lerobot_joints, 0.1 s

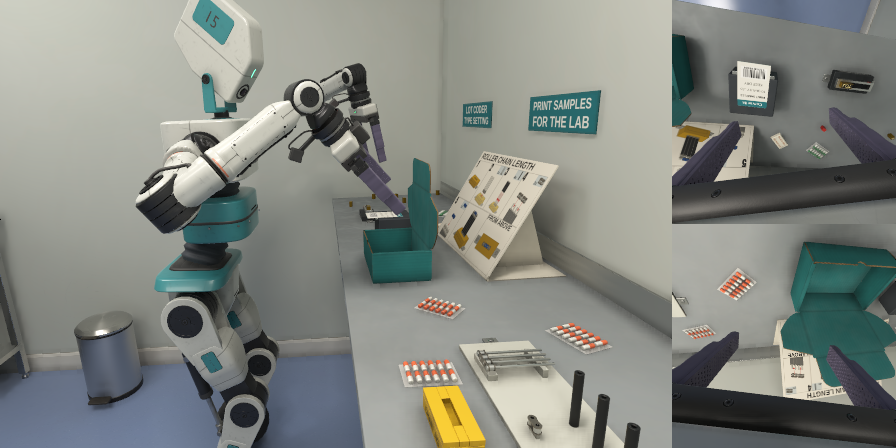R joints 29 76 2 110 -92 81 -156, 502 -398 235, 63 25 -74, -8 96 27, 128. L joints 120 26 -96 85 102 -99 76, 517 139 262, 22 11 -97, -31 95 4, 128. Torso joints 367. Base. Camera 392 -1256 389, 0 97 -24, 100 -1 -4
{"right_j1.pos": 29.4, "right_j2.pos": 76.4, "right_j3.pos": 1.9, "right_j4.pos": 110.1, "right_j5.pos": -91.8, "right_j6.pos": 81.2, "right_j7.pos": -156.0, "right_grip.pos": 100, "left_j1.pos": 119.9, "left_j2.pos": 25.7, "left_j3.pos": -95.5, "left_j4.pos": 85.1, "left_j5.pos": 102.0, "left_j6.pos": -98.7, "left_j7.pos": 76.1, "left_grip.pos": 100, "t1.pos": 367.4, "forward.pos": 0.0, "left.pos": 0.0, "turn_left.pos": 0.0}

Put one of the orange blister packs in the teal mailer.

{"right_j1.pos": 38.3, "right_j2.pos": 75.2, "right_j3.pos": -6.2, "right_j4.pos": 107.5, "right_j5.pos": -92.4, "right_j6.pos": 81.7, "right_j7.pos": -156.2, "right_grip.pos": 100, "left_j1.pos": 119.8, "left_j2.pos": 25.7, "left_j3.pos": -95.5, "left_j4.pos": 85.2, "left_j5.pos": 102.0, "left_j6.pos": -98.7, "left_j7.pos": 76.1, "left_grip.pos": 100, "t1.pos": 368.3, "forward.pos": 0.0, "left.pos": 0.0, "turn_left.pos": 0.0}
